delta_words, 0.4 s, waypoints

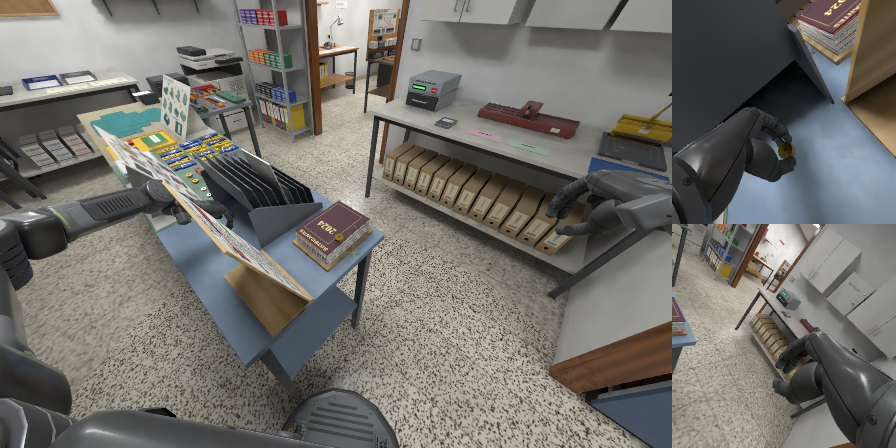R 375 260 266, 6 94 33, 15 -34 93, 14, tips 15 32 124, 23 61 125, 6 62 126, -10 40 66, -22 39 59. L -382 549 516, 0 100 0, -66 0 -75, 21, tips 15 -29 124, 24 -65 126, 7 -65 125, -10 -41 57, -22 -41 52. Base. Head 8 45. Camera 601, 0 71 70, 100 0 0

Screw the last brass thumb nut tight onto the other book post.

R left 1 up 1 near 1 tipaway 0 open 1t500500500i500500500m500500499r500500500l500500500 L left 47 up 23 near 80 ccw 12 close 15t501486496i499506498m499507498r500498499l500499499 B500500500
